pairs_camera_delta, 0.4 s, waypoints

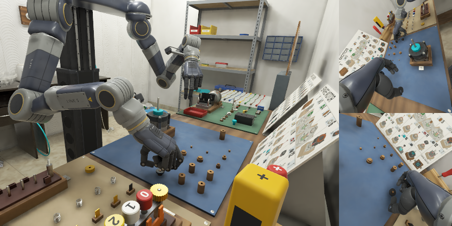R -25 154 528, -6 93 35, 99 10 -11, 21, tips 16 22 106, 17 72 108, 6 44 74, -10 40 66, -21 39 60. L 73 -80 819, -6 95 32, -5 -32 95, 48, tips 15 -15 124, 24 -78 126, 7 -78 125, -9 -40 66, -21 -39 59. Base. Camera 332, 6 -95 -32

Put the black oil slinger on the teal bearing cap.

R: position x=+0 y=+13 z=+5 rotation rx=+0.0 ry=+0.1 rz=-0.1 grip=-1 thumb thumb_x=+0 thumb_y=+0 thumb_z=+0 index index_x=+0 index_y=+0 index_z=+0 middle middle_x=+0 middle_y=+0 middle_z=+0 ring ring_x=+0 ring_y=+0 ring_z=+0 little little_x=+0 little_y=+0 little_z=+0 | L: position x=+0 y=+0 z=+0 grip=+1 thumb thumb_x=+0 thumb_y=+0 thumb_z=+0 middle middle_x=+0 middle_y=+0 middle_z=+0 ring ring_x=+0 ring_y=+0 ring_z=+0 little little_x=+0 little_y=+0 little_z=+0 | base forward=+0 left=+0 turn_left=+0.0
